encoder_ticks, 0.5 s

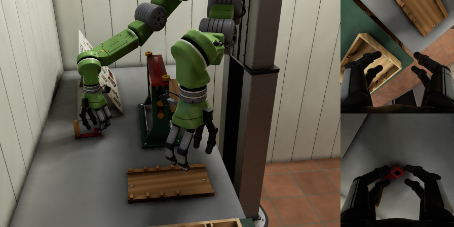R joints -28 18 27 30 154 89 47, 508 29 41, 0 0 -100, -70 71 0, 34, tips 18 -25 146, 18 24 146, -18 25 146, -18 -25 146. L joints 61 -7 71 44 128 137 103, 302 591 257, 0 0 -100, -81 -58 0, 70, tips 19 43 146, 18 -43 146, -18 -43 146, -18 43 146. Torso joints 834. Base. Camera 516 1268 763, -20 -85 -49, -97 24 -1
1732,2255,2354,2387,3799,3062,2581,34,18,-25,146,18,24,146,-18,25,146,-18,-25,146,2739,1969,2855,2544,3509,3605,3221,70,19,43,146,18,-43,146,-18,-43,146,-18,43,146,834,0,0,2048

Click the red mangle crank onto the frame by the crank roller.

1731,2299,2291,2360,3822,3002,2605,34,18,-25,146,18,25,146,-18,25,146,-18,-25,146,2739,1969,2855,2543,3509,3605,3221,71,19,43,146,18,-44,146,-18,-44,146,-18,43,146,834,0,0,2048
